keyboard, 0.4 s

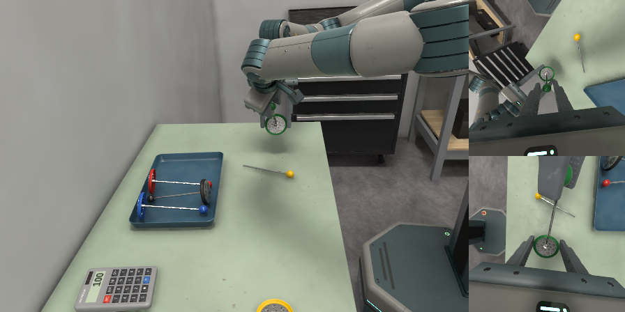R 88 510 1013, -2 99 -17, -99 1 17, 67. L 71 413 916, 12 70 70, -57 63 -53, 33. Camera 609, -4 52 85, 100 7 0

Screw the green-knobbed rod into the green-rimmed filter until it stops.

R> x10 L> x33
